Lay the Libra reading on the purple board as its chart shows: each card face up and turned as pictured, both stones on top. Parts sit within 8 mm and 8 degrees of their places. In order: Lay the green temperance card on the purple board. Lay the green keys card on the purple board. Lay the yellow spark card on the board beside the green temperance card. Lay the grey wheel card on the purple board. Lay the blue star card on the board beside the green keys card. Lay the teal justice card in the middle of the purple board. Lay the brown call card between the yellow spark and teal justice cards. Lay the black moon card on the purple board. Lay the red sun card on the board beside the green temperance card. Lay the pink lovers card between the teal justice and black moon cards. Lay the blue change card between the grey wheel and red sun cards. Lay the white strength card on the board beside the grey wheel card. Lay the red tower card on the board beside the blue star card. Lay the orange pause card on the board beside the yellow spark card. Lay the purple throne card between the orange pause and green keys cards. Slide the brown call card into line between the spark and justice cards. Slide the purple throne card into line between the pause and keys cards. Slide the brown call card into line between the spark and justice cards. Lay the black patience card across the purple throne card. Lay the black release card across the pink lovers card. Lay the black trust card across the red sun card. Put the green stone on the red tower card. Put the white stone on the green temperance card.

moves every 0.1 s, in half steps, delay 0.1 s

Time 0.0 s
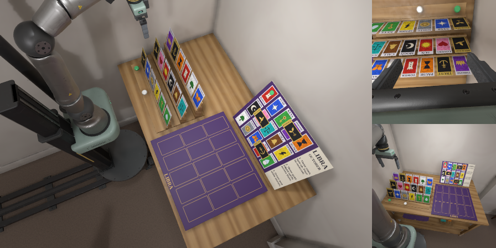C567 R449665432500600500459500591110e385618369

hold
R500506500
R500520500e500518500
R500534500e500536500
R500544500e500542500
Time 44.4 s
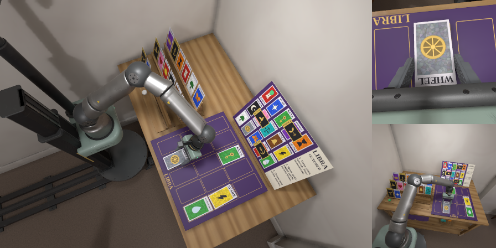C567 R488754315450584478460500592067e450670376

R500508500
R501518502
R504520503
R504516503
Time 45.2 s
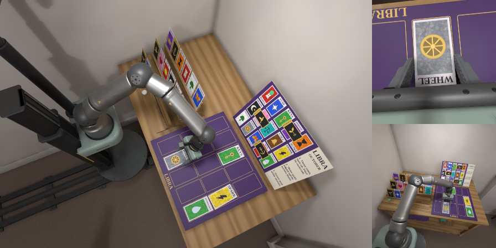C567 R489759315450584478460500592076e452672376

hold
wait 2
R499476503
R495450512
R480438537503500492500
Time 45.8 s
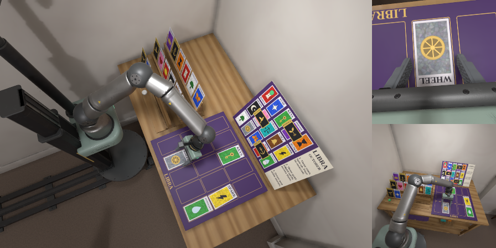C567 R489755315450584478460500592076e449669377

R468440561505500484496e424428531
R460446578509500478500e406422531
R463456588513500476500e396420520
R463462592512500474500e390426508
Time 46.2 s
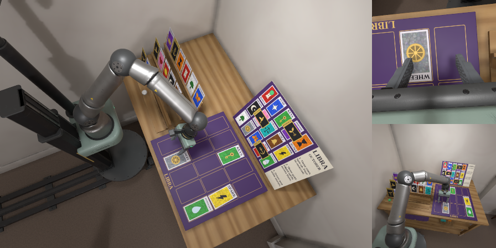C567 R482743330462591483460501591072e429652383

R467468595512500474500
R468472598513500473500
R471474599513502473500
R472476601512502474500
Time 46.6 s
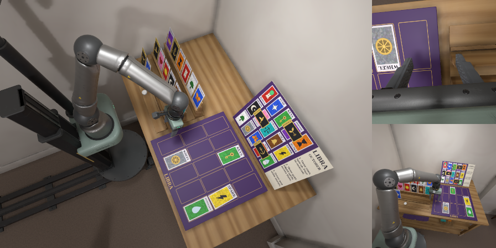C567 R475736348480598490459501591072e409641381

R473480603512500474500
R475480602513500473500
R475482602513500473500
R473484603513500473500
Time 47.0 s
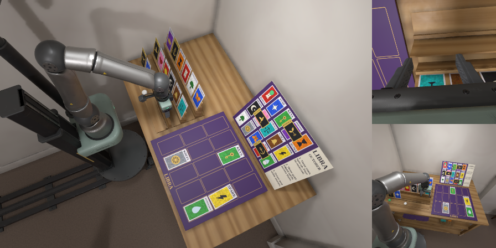C567 R468731374503600501460501592072e384633360

R471486604513500473500
R470486602513502471500
R468488603513502471500
R462492599513500473500
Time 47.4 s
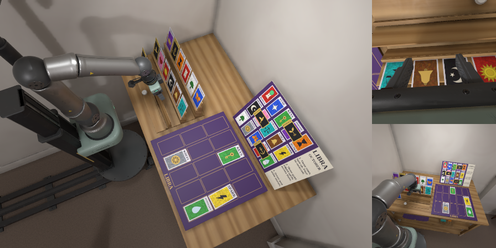C567 R462728397525596510461501592072e376634348

R459496596512500474500
R453498595512500474500
R448500593513500473500
R443504587513500473500e487498513
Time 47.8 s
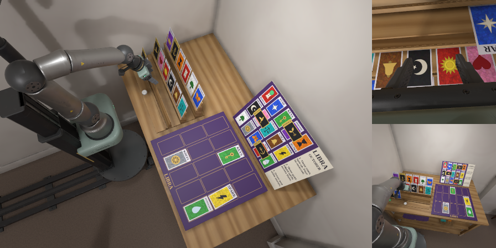C567 R452727419544588518461501592072e371634349

R443510582512500474500e495498525
R452520571511500481500
R469526554508500489500
R494528532
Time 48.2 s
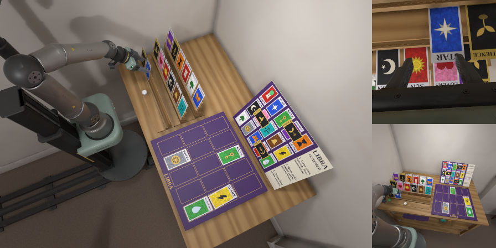C567 R440730435558577525461500592072e372633356

R511528517
R512518505
hold
hold
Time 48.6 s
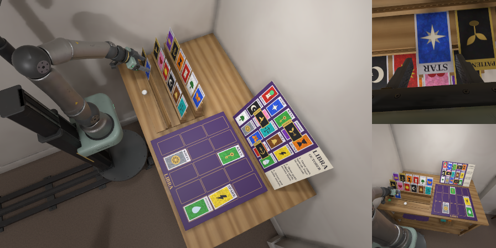C567 R441735439559577525461500592072e375633361

hold
R504504503
R506508504
R508510503
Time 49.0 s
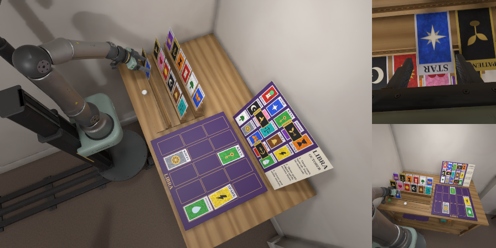C567 R442736439559577525461500592072e375633362

R507508501
R505506502
hold
hold
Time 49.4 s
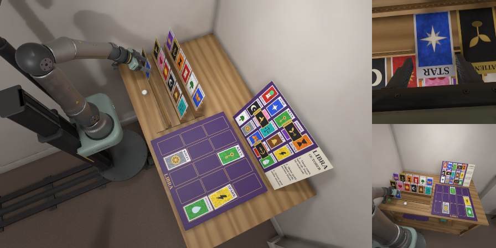C567 R443737439559577526461499592072e377633364

hold
R504504503
R508510503
R509512504
R508510503
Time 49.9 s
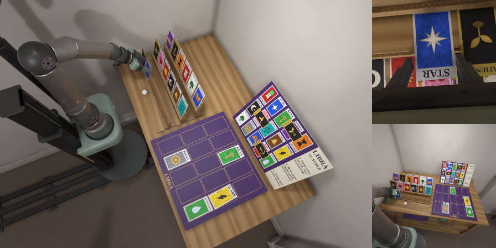C567 R444739440559577526461499592072e378633366

R505506502
hold
hold
R500500500500500500493
hold
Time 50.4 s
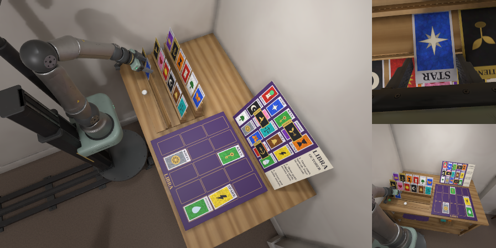C567 R445739440559577526461499592072e379633367

hold
hold
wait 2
R498478501
R497456499
